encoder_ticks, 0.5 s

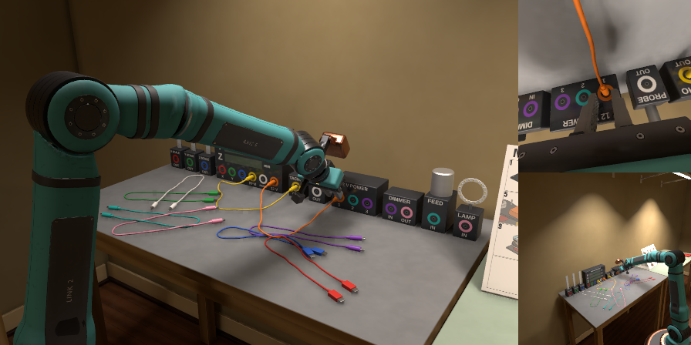R joints -7 7 107 24 23 -31, 843 134 58, 67 24 -71, -34 94 0, 21. Camera 23 -783 561, 50 80 -34, 84 -54 -3
1966,2127,3270,2316,2307,1698,21

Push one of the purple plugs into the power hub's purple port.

1945,2068,3307,1819,2324,2351,28
